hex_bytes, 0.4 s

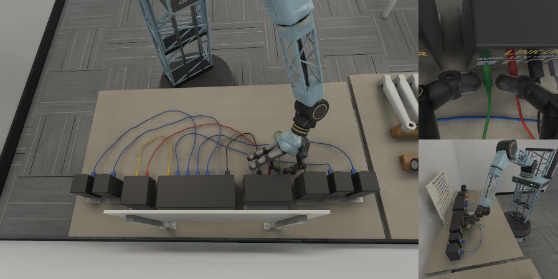R 212 932 237, -30 73 -62, -95 -25 17, 17, tips 0 -21 158, 30 122 159, 0 19 160, -30 123 158. Base. Camera 976, -7 92 38, 100 7 0

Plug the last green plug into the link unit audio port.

7698407F57E285B6E7E44800800800800800800800800800800800800800800800
